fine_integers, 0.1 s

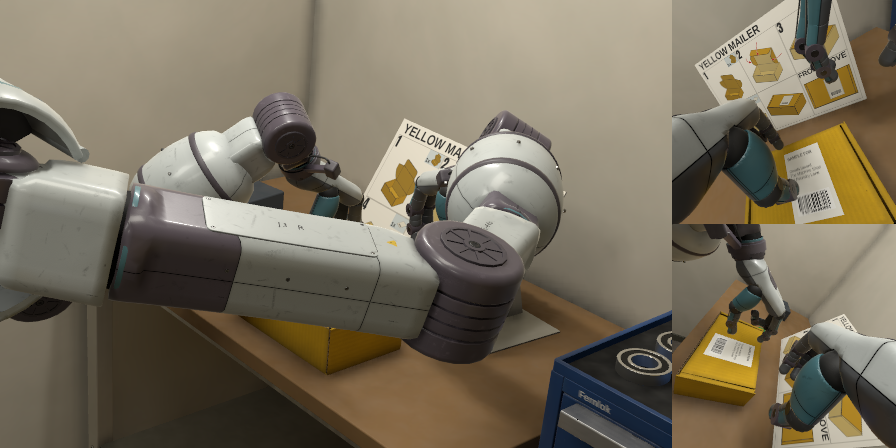R 859 -59 197, 4 12 -99, 28 95 13, 49, tips 22 23 153, 30 93 155, 6 93 154. L 792 98 140, -5 -1 -100, -99 -16 5, 33, tips 21 -23 153, 21 -99 155, 9 -54 93. Base. Camera -324 -1127 873, 63 68 -38, 75 -65 7
85920,-5927,19749,4517,30851,2005,4946,2154,2308,15290,2959,9290,15488,559,9298,15401,79192,9793,13996,23609,-20065,-433,3348,2129,-2304,15324,2067,-9946,15491,870,-5439,9263,0,0,0

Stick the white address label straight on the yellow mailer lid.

85837,-5879,19747,4517,30847,1992,4942,2165,2294,15291,2958,9286,15491,559,9280,15396,78413,14010,16296,24014,-20430,827,4422,2129,-1204,15324,2167,-10346,15491,865,-5404,9217,-14,3,-3
